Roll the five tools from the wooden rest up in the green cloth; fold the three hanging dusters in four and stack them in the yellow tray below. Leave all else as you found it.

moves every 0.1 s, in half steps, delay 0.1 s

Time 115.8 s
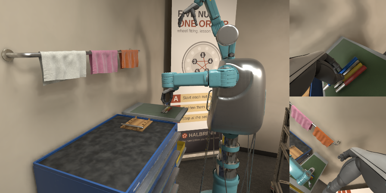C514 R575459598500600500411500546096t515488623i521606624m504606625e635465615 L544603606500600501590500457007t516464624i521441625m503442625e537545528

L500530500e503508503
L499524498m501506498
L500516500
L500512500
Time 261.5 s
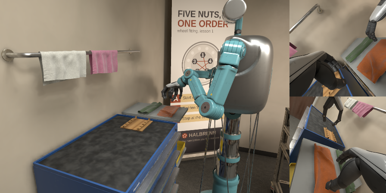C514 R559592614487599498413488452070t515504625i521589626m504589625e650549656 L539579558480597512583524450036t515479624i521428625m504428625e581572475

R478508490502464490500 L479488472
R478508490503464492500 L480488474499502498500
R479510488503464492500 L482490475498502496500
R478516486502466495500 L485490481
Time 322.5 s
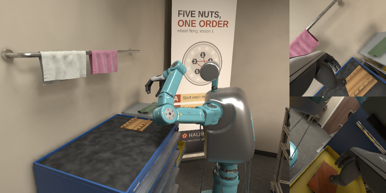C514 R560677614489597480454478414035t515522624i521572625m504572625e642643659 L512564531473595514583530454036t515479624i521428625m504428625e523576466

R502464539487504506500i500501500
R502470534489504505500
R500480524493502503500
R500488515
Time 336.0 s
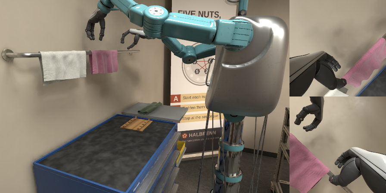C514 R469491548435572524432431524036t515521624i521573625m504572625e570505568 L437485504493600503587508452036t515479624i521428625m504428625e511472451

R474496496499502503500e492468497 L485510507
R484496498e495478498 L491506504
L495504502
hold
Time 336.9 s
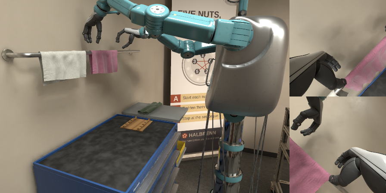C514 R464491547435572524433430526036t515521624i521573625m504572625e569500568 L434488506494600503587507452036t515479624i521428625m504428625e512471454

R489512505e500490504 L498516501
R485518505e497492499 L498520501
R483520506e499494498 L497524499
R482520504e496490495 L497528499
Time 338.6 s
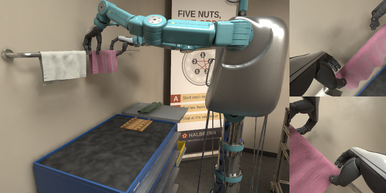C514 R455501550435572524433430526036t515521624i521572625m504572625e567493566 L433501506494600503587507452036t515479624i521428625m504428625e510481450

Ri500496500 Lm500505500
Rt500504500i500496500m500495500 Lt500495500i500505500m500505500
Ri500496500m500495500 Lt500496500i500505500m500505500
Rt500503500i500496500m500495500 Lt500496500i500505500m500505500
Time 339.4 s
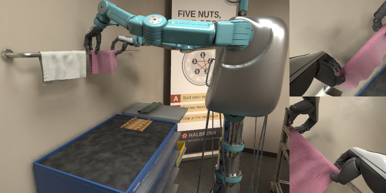C514 R455501550435572524433430526019t515528624i521563625m504561626e567493566 L433501506493600503587507452017t515471625i521438626m504439626e510480450

Ri500495500m500493499 Lt500498499i500508499m500507499
R498504501501500497500t500505500i500495500m500498499 Lt500495499i500505499m500503499
Rt500501500i500493500 Lt500489497i500508497m500505497
Ri500492500 Lt501485496i500510496m500506497
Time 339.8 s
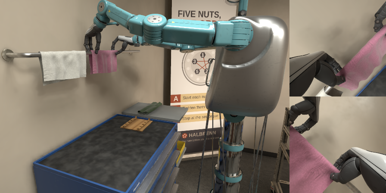C514 R455501550435572525432431525018t515528625i521561627m504561626e567493565 L433500506494600503587507452017t515471625i521439627m504439627e510480451

Rt500506499i500495498m500496499 Lt501484496i499512496m500507497
Rt500511498i499492497m500494499
R500506500t501515497i499490496m500493498 Li499511497
Rt501515496i499489496
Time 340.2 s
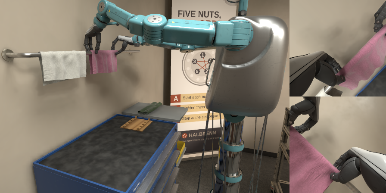C514 R455501550435572525432431525017t515528625i521560627m504560627e567493565 L433500506494600503587507452016t515470625i521439626m503439626e510480451

Rm500493497
hold
hold
hold
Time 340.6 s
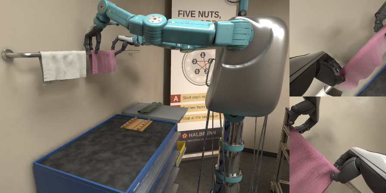C514 R455501550435572525432431525017t515529625i521560626m503560626e567493565 L433500506494600503587507452016t515470625i521439626m503439626e510480451

hold
hold
R500504500 L500504500
L500502500
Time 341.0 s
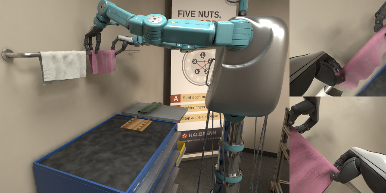C514 R455501550435572525432431525017t515529625i521560626m503560626e567493565 L433500506494600503587507452016t515470625i521439626m503439626e510480451

R502502499e500488504 L500500500
Re503488507 L500498500
R502500499
R504500498m501493497e502492505 L502496499
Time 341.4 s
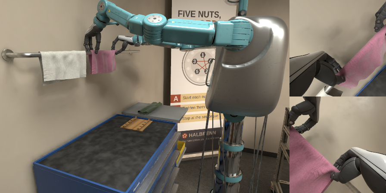C514 R455501550435572525432431525016t515529625i521560626m503560626e567491566 L433500506494600503587506452016t515470625i521439626m503440626e510480451

R504500498e500486504 L502494499
R504500498e500484504
R502500499t500511497i500491497e502490504 L500500500t500488496i500508497m501505498
R498504501t500505499i500494498m500496499e501494502 L498506501t500495498i500505498m501503499
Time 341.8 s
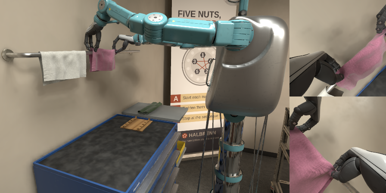C514 R456499549435572525433430525003t516538623i521555625m504556625e568488567 L434498506494600503587507452002t516460623i521443625m504443625e510478451

R498506501t500502500e502492504 L498506501t500499500
Rt500503499i500496499m500498499e502488504 L498504501t500498500i500504499
R499504503t500504499m500497499 L498502501t500496499i500505498
R501502502t500505498i499494498m500496498 L500502500m500502499
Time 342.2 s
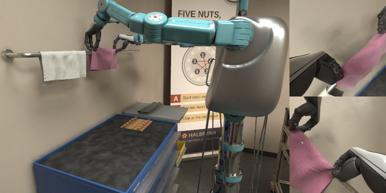C514 R456499549435572525433431525002t516539623i521554625m504556625e568486568 L434498506494600503587507452001t516460623i521444625m504445624e510478452

Rm500496499 L500502500t500494498i499506498m500502499
R500502500 L499500498
R502502499 L499498498
R502500499 L498498501
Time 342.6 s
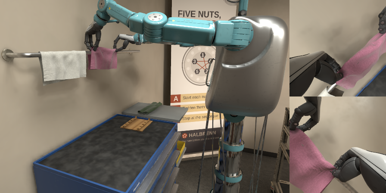C514 R457499549435572525432431525000t515539622i520553624m504554625e568486568 L434497506494600503587507452000t516460623i521446625m504446624e510478451

R502500499t501505499 L499498503
R502498499 L500498500
R502498499 L500496500
R501496497 L500496500
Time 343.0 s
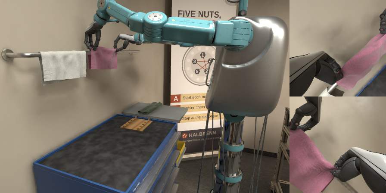C514 R457499549436572525432431525000t515539623i520553624m504553624e568486569 L434497506494600503587506452000t516460623i521446624m504446624e510477452

R502496499i500495498 L500496500
R504496498 L499496498m500501500
L500496500
R502498499 L500496500
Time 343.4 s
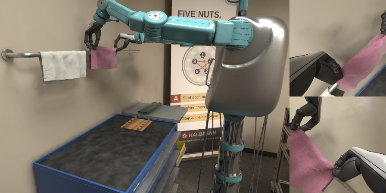C514 R458498549436572525432431525000t516539623i521553624m504553624e568485569 L434496506494600503587506452000t515460623i521446624m504446624e510477452

R502498499m500498499 L500496500
R502496499 L500496500
R502496499 L502496499
R503498501 L502496499
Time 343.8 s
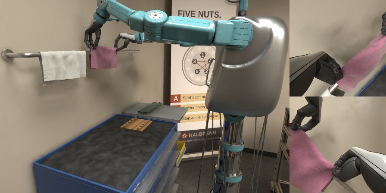C514 R458497549436572525432431525000t516539623i521553624m504552624e568485569 L434495506494600503587506452000t515460623i521446625m504446624e511476452

R502498499 L500498500
hold
R500500500
hold
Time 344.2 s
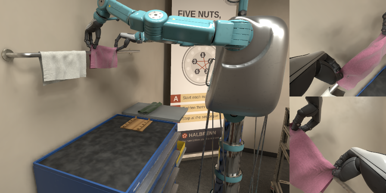C514 R458497549436572525432431525000t516539623i521553624m504552624e568485570 L434495506494600503587506452000t515460623i521446625m504446624e511476452

hold
Rt501508498i500493498 Lt501492497i500507497m500502499
Rt502516494i499488495m501496498 Lt502484493i500512495m500505498
Rt502521491i499484493m501494497 Lt503479490i499515493m500506497
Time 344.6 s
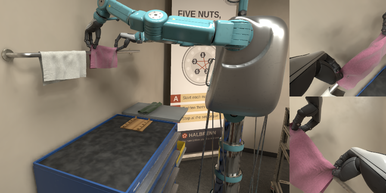C514 R458497549436572525432431525000t516540623i521553625m504552624e568485570 L434495506494600503587506452000t516459623i521446624m504447624e511476452

Rt502521490i498483492m501493497
hold
Rt502520491i493486494 Lt503479491i500516493
Lm501505498
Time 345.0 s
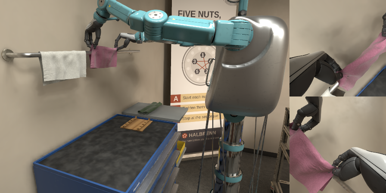C514 R458497549436572525432431525000t515542622i525551625m505550624e568485570 L434495506494600503587506452000t515459622i521446624m504448623e511476452

Ri495485493m500494497
Rt504521491i500481492 Lt502479490m500505498
Rm500494497
hold
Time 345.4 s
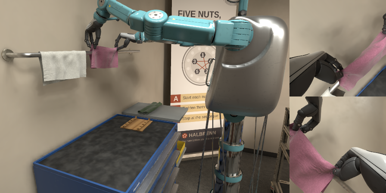C514 R458497549436572525432431525000t516542623i520553626m504550624e568485570 L434495506494600503587506452000t517458622i526447624m504450623e511476452

Rm501493497
Rt502522490i499480491
hold
hold
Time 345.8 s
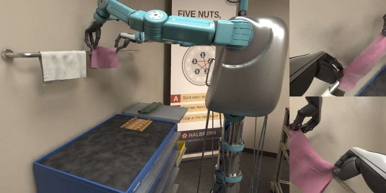C514 R458497549436572525432431525000t516541623i520553626m504549624e568485570 L434495506494600503587506452000t517458622i526447624m504450623e511476452

hold
hold
hold
hold
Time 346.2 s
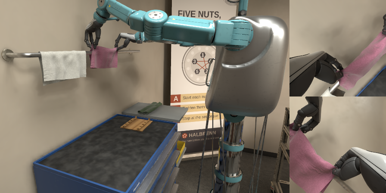C514 R458497549436572525432431525000t516541623i519553626m504549624e568485570 L434495506494600503587506452000t517458622i526447624m504450623e511476452

hold
hold
hold
hold
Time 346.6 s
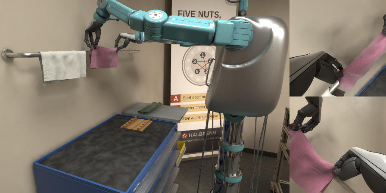C514 R458497549436572525432431525000t516541623i519553626m504549624e568485570 L434495506494600503587506452000t517458622i526447624m504450623e511476452

hold
hold
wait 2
R500496500 L500496500501500502500
R500492500 L502492499
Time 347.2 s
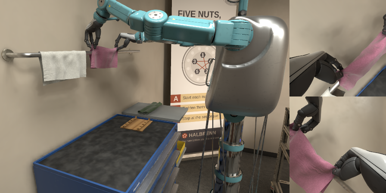C514 R458497549436572525432431525000t516541623i519553626m504549624e568485570 L434495506494600503587507452000t517458622i526447624m504450623e511476452

R500486500499500498500 L504488498501500502500
R498480501498500495500 L503482497502500504500
R497472499497500493500 L504476498504500505500
R497468499497500493500 L505474498505500506500
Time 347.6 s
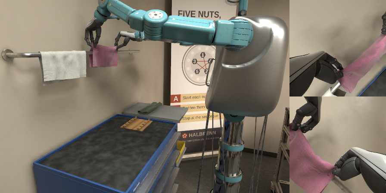C514 R458494549437574524431433526000t516541623i519553626m504549624e568482569 L434492505492600504587509452000t517458622i526447624m504450623e510476450

R497464499497500493500e501462488 L505470498503500507500
R498462501497500493500e501454487 L505470496503500507500
R501460502497500493500e501460487 L507466497505500506500
R502464499497500493500 L511468495505500506500
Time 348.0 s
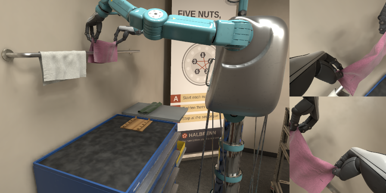C514 R458486549441578522427437528000t516541623i519553626m504549624e568474566 L435485505487599507587515452000t517458622i526447624m504450623e510475447

R503464497497500493500 L513468494503500507500
R507464497496500491500e502468486 L513470494504500509500
R510466498496500491500e505462487 L514468492506500508500
R513466494499500492500e505466487 L518468492506500508500
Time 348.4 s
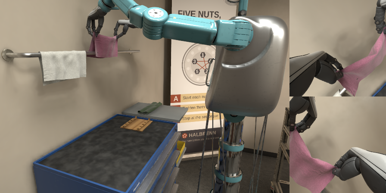C514 R459479548446582520423443529000t516541623i519553626m504549624e569468563 L437479504481598511586522453000t517458622i526447624m504450623e509476442

R515468493499500492500m500493497 L520470491504500509500
R516470493496500491500 L522474490504500509500
R520478491496500491500 L525480487506500508500
R526482488497500493500t503523490i500479491e510476507 L529484487505500506500
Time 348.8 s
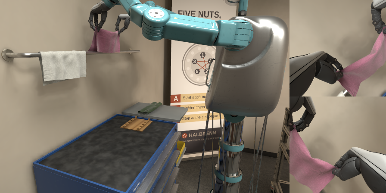C514 R462472547452586518420448531000t515541623i519553626m504548624e570463561 L442472502474596514584530454000t517458622i526447624m504450623e509477436

R533490485498500495500e515472519 L535490484503500507500
R537494485498500495500 L538496483503500507500
R541498484499500494500t503524489i499479490m501493496 L542500481503500507500
R542500481499500494500 L542502481504500505500
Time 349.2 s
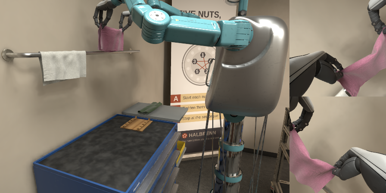C514 R470471544455588517418452531000t516541623i520553626m503548624e573459566 L449470498468593517582536455000t517458622i526447624m504450623e509481428

R539502480498500495500 L542502481504502505500
R536502482498500495500 L540502482502502505500
R533502485498500495500m502494497 L533502485502500504500
R527500488 L527502488502500504500
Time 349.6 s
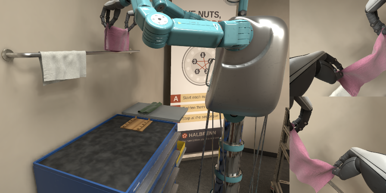C514 R478471539458589516416455532000t516542623i521553626m503547624e575457569 L458471495464591520580541456000t517458622i526447624m504450623e510484421

R519500494498502496500 L518502492
R511500495 L511502495
hold
L502500499502500499500
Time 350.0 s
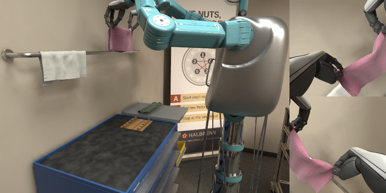C514 R482471538460590515416457533000t517542623i521553626m504548624e575456570 L461471493463591520579542456000t517458622i526447624m504450623e511485418

hold
L500500500500500500500
hold
hold
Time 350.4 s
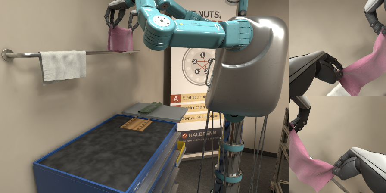C514 R482471538460590515416457533000t517542623i521553626m504548624e575456570 L461471493463591521579542456000t517458622i526447624m504450623e511485418

hold
hold
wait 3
B500495500
B501484500
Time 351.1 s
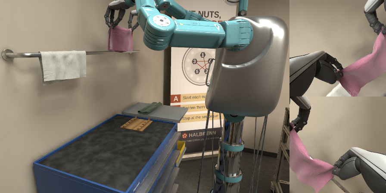C514 R482471538460590515416457533000t517542623i521553626m504548624e576456571 L461471493463591521579542456000t517458622i526447624m504450623e511485419

B502471500
B503459500
B503449500
B504442500
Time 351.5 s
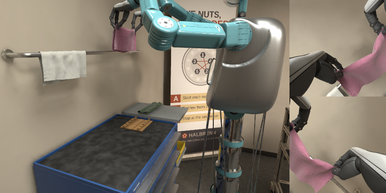C514 R488471554460590515416457533000t517542623i521553626m504548624e582456586 L468471509463591521579542456000t517458622i526447624m504450623e518485434

R502500499500498500500 B504439499
B504439499
B503442500
R500500500 B503449500
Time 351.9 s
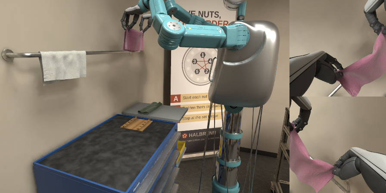C514 R500471578460590515415457532000t517542623i521553626m504548624e593457610 L479471534463591521579542456000t517458622i526447624m504450623e529485459

B503459500
B502471500
B501484500
hold
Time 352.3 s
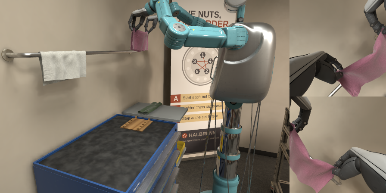C514 R506471592460590514416457532000t517542623i521553626m504548624e599457623 L485471547463591520579542456000t517458622i526447624m504450623e534485471

hold
hold
hold
hold
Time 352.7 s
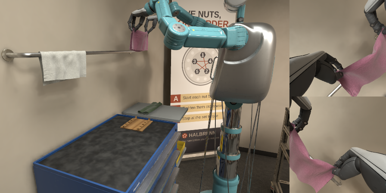C514 R505471590460590515415457532000t517542623i521553626m504548624e599457623 L484471545463591521579542456000t517458622i526447624m504450623e534485471

hold
hold
hold
hold
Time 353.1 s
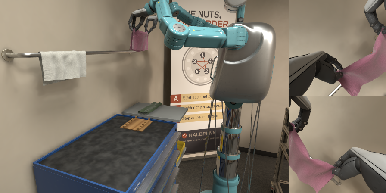C514 R505471590460590515415457532000t517542623i521553626m504548624e599457623 L484471546463591521579542456000t517458622i526447624m504450623e534485471

hold
hold
R500502500e498510501 L500502500
R499512498e487542501 L499512498e497526512
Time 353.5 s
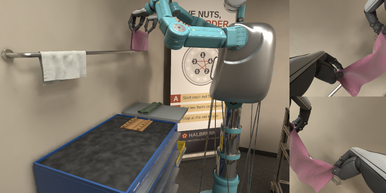C514 R505471591460590515416457532000t517542623i521553626m504548624e599457623 L484471546463591521579542456000t517458622i526447624m504450623e534485471

R499530498e478580499 L500530500e494552520
R498546501e474600496 L498546501e495566522
R497552503e478600495 L499552503e495566518
R498548501e482590490 L498546501e497560517
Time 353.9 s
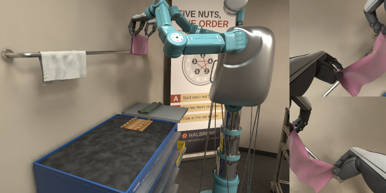C514 R505480591460591515415458532000t517542623i521553626m504548624e594476623 L484480546463591521579542456000t517458622i526447624m504450623e533498475

R502540499e485578487 L500538500e495554518
R502534499e485574482 L502534499e494552520
R500528500e486570478 L502526499e493546523
R500514500e487550477 L500512500e496528520
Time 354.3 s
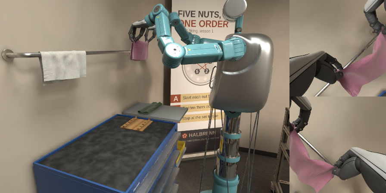C514 R505487591460591515415458532000t517542623i521553626m504548624e591492619 L484487546463591521579542456000t517458622i526447624m504450623e532509479

Re493522485 Le499510512
hold
hold
hold
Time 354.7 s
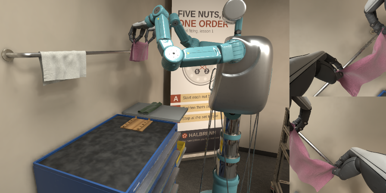C514 R505487590460590515416457532000t517542623i521553626m504548624e590495617 L485487546463591521579542456000t517458622i526447624m504450623e532510481

hold
R501506506 L502506504
R505512511e504500518 L506512508
R510520517e508502532 L509522516
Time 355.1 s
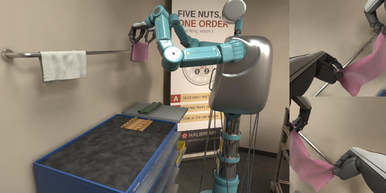C514 R506489592460590515416457532000t517542623i521553626m504548624e590495619 L485489547463591521579542456000t517458622i526447624m504450623e532511481

R513528525e515508544 L511530524
R517542532e521516552 L515540533
R520550539e519528553 L520550539
R524556548e526542558 L524556544
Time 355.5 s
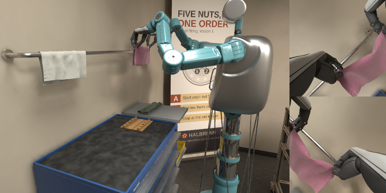C514 R509497598460590515416457532000t517542623i521553626m504548624e594499630 L488497553463591521579542456000t517458622i526447624m504450623e532516483

R528564553 L527562549
R528564553 L528566553
R527568554 L528568551
R527566554e537556543 L527566549
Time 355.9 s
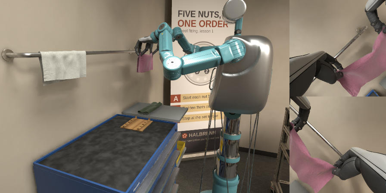C514 R515510609460590515416457532000t517542623i521553626m504548624e601510641 L494510564463591521579542456000t517458622i526447624m504450623e534524487

R528566553 L525566550
R527568549 L526568548
R524568548 L525568546
R523570542501502497500 L523570542
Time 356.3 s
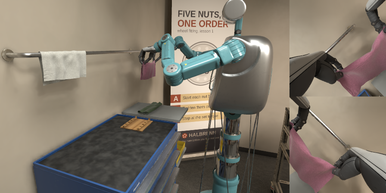C514 R521525620460590515416457532000t517542623i521553626m504548624e611521650 L499525574463591521579542456000t517458622i526447624m504450623e537532492

R523570540 L520570539
R519572537499500498500 L518570536
R518572536e548532524 L520572535e517530512
R519572533 L520572535
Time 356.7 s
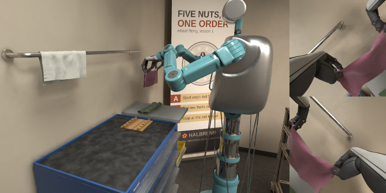C514 R525540628461591515415458533000t517542623i521553626m504548624e621529655 L504540582463591521579542456000t517458622i526447624m504450623e541540496

R519570533 L519572533
R519572533 L518572531
R517570534 L519570533
R516564530 L516564530
